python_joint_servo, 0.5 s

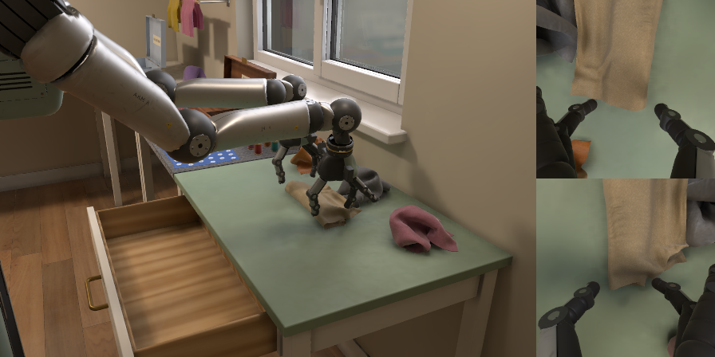R joints 41 -12 -3 52 32 -92 -21, 672 -100 809, 1 15 -99, 100 -1 1, 71, tips 0 -45 145, 23 102 129, 0 43 147, -23 103 129. L joints 44 -12 -1 46 30 -89 -21, 688 109 809, 1 -14 -99, -100 0 -1, 78, tips 0 49 145, 23 -103 129, 0 -47 147, -23 -100 131. Torso joints 774. Base. Camera 104 -996 1327, 38 84 -39, 91 -41 -1
right.servo_j([0.710, -0.216, -0.061, 0.916, 0.558, -1.606, -0.363])
right.gripper.move(0.071)
right.move_thumb(0.000, -0.045, 0.145)
right.move_index(0.023, 0.102, 0.129)
right.move_middle(0.000, 0.043, 0.147)
right.move_ring(-0.023, 0.103, 0.129)
left.servo_j([0.776, -0.212, -0.015, 0.811, 0.520, -1.559, -0.361])
left.gripper.move(0.078)
left.move_thumb(0.000, 0.049, 0.145)
left.move_index(0.023, -0.103, 0.129)
left.move_middle(0.000, -0.047, 0.147)
left.move_ring(-0.023, -0.100, 0.131)
torso.move(0.774)
base.move(0.000, 0.000, 0.000)

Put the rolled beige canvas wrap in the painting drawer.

right.servo_j([0.711, -0.225, -0.027, 0.870, 0.536, -1.552, -0.361])
left.servo_j([0.783, -0.222, 0.015, 0.756, 0.497, -1.504, -0.351])
left.move_thumb(0.000, 0.048, 0.146)
left.move_index(0.023, -0.102, 0.128)
left.move_ring(-0.023, -0.103, 0.129)
